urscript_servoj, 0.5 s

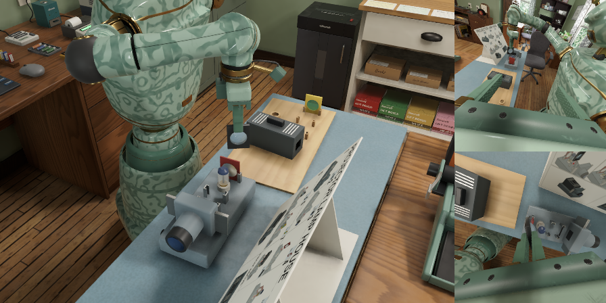R joints 133 54 -107 96 -111 116 -32, 529 -314 213, 1 1 -100, 54 -84 0, 8. L joints 22 108 7 125 -17 68 -92, 368 194 356, -1 -95 -30, -100 0 3, 110. Torso joints 216. Base. Camera 896 -989 737, -40 68 -62, 87 50 -1
servoj([2.3208, 0.9455, -1.8661, 1.6715, -1.9440, 2.0257, -0.5552]) # right
rq_move(237) # right
servoj([0.3895, 1.8820, 0.1296, 2.1863, -0.3054, 1.1791, -1.6014]) # left
rq_move(0) # left
set_torso([0.216])
set_base([0.000, 0.000, 0.0000])

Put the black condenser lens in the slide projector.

servoj([2.2751, 1.1265, -1.8866, 1.6743, -2.0392, 2.0178, -0.2265]) # right
rq_move(255) # right
servoj([0.3899, 1.8814, 0.1285, 2.1854, -0.3066, 1.1804, -1.6020]) # left
set_base([0.000, 0.000, -0.0001])
